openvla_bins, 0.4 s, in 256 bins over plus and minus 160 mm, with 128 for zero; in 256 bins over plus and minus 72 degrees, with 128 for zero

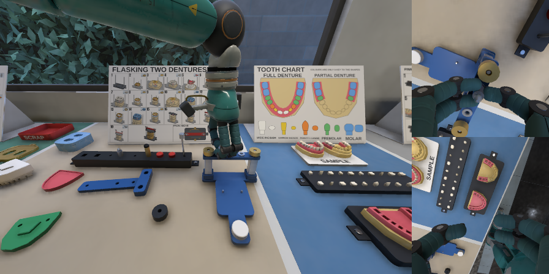R 360 -38 132, 0 89 46, 36 43 -83, 34, tips 0 -27 130, 12 25 130, -12 25 131. L 35 38 326, 4 89 45, -33 -41 85, 1, tips 0 11 129, 12 -7 130, -12 -8 129. Base. Head 0 28. Camera 1069, 0 -88 -47

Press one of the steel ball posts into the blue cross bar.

128 128 128 128 128 128 70 128 128 128 128 128 128 128 128 128 128 127 127 128 128 128 13 128 134 130 128 123 129 128 121 131 128 128 128 128 128
